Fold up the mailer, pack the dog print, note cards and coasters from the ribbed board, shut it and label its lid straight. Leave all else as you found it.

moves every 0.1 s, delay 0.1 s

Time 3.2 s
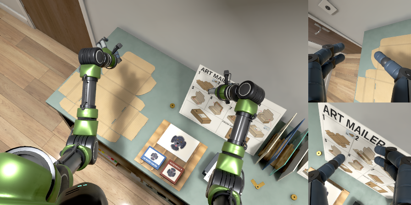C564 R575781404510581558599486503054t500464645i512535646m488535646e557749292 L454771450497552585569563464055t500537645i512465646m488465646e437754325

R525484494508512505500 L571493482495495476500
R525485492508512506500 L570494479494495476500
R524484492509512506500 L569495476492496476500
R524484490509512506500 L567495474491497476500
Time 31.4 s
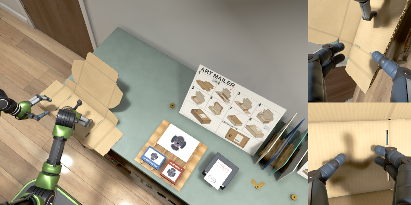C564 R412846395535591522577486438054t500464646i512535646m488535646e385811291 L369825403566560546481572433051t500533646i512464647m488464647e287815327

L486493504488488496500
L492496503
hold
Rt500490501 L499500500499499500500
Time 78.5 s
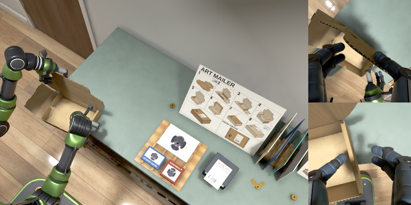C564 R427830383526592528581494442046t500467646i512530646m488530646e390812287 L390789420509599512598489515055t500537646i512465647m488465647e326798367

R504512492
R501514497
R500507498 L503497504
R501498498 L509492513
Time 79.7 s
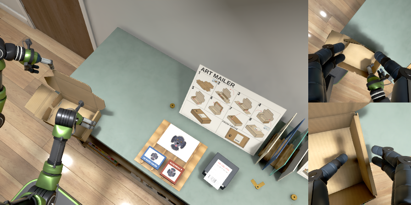C564 R420838387543589515578471444045t500468646i512530646m488530646e386811290 L374780428519596520598481500055t500537646i512464647m488465647e320797374

R500531499 L438517502511517491500
R500518498 L442524503511517491500
L451535506510517491500
Rt500495501 L461546510510517490500
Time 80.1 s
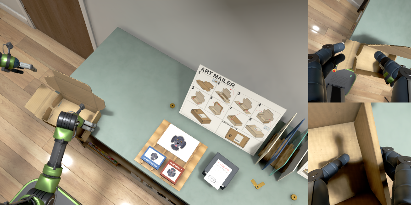C564 R419845387544588516578471444040t500473644i512530646m488530646e385812288 L354786429533590527594472478055t500537646i512464647m488465647e303805367

L472554513509516490500
Rt500492502 L479559514509515490500
Rt500491502 L483561514508514491500
R502509496t500490503 L484562514508514491500
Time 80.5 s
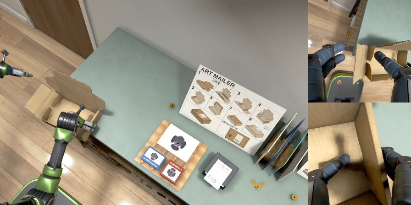C564 R419845387543589516578472444040t500473644i512530646m488530646e385812288 L345803434548583528584465459055t500537646i512464647m488465647e293811356

Rt500490503 L487552512507511493500
Rt500489503 L492533507505507495500
Rt500488503
Rt500487503
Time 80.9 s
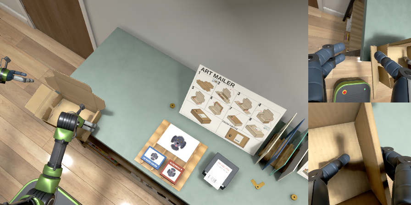C564 R419845387543589516578472444040t500473644i512530646m488530646e385812288 L341819437558577527576462447055t500537646i512464647m488465647e290812351

Rt500486503
hold
Rt500485503
Rt500485503
Rt500484503 L502499500
Rt500483503
hold
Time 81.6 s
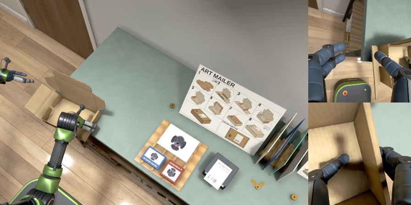C564 R419845387543589516578472444042t500472645i512530646m488530646e385812288 L341819437558577528575462446055t500537646i512464647m488465647e290812351

Rt500482503 L501500500
hold
Rt500482503
Rt500481503
L499502499
L493511490499496499500
Rt500480502 L485523480498491497500
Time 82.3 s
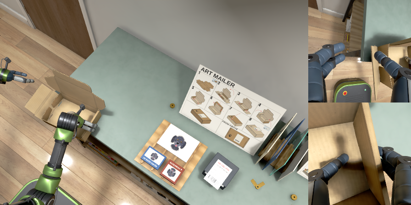C564 R419845387543589517578472444043t500471646i512530646m488530646e385812288 L341819437558577528575462446055t500537646i512464647m488465647e290812351

L480532471497488496500
L480536469497487496500
Rt500479501 L489538474498491497500
L501536481499494498500
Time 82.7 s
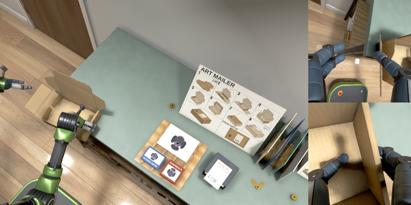C564 R419845387543589517578472444043t500470646i512530646m488530646e385812288 L335829429557575533580458457055t500537646i512464647m488465647e288815333

Rt500478501 L515521485
L526503485
L532488484
L535481483
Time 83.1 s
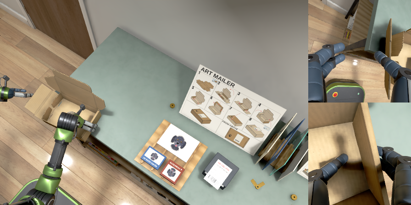C564 R420845387543589516578472444044t500470645i512530646m488530646e385812288 L338836424557574534581456460055t500536646i512464647m488465647e288815327

Rt500478501 L536479482
L536478482500500502500
L537480482502501506500t500501499
Rt500478501 L538482482503501509500
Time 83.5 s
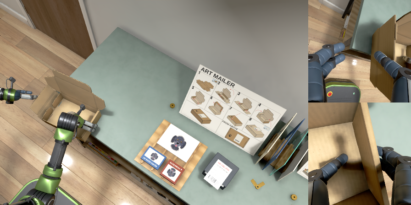C564 R420845387543589516578472444044t500469645i512530646m488530646e385812288 L350829418556575534581457460054t500536646i512464647m488465647e287815324

L540488481502502512500
Rt500477501 L541495481500502513500t500505500
L539506482498503515500t500505501
L536517484498503516500t500506501
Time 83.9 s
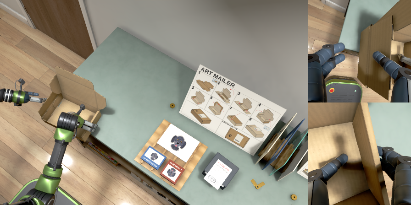C564 R420845387544589516578472444044t500469645i512530646m488530646e385812288 L361825413547581535585468458051t500533645i512464647m488465647e287815327

L530526487499502518500t500510502
Rt500477501 L523531490501502519500t500511502
L513531495502501517500t500509501
Rt500477501 L505530498502501514500
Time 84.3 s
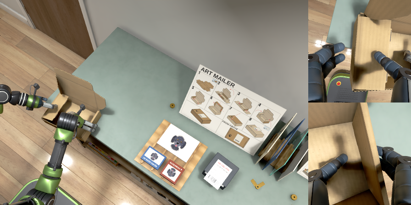C564 R420845387543589516578472444045t500468645i512530646m488530646e385812288 L372833408530589533589487456057t500539646i512464647m488465647e291815332

L501522500502500509500
Lt500500499
Lt500498500
Lt500497500
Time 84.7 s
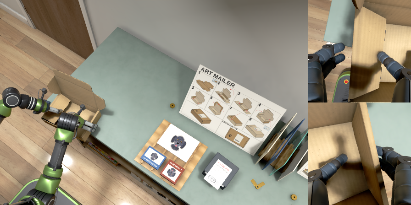C564 R420845387543589517578472444045t500468645i512530646m488530646e385812288 L372839407521591535590496456061t500542645i512464647m488465647e292815333

Rt500478502 Lt500496500
Lt500496500
Rt500481502 Lt500499500i500501500m500501500
Rt500499501i500495500m500495500 L499502502t500501500i500505500m500505500
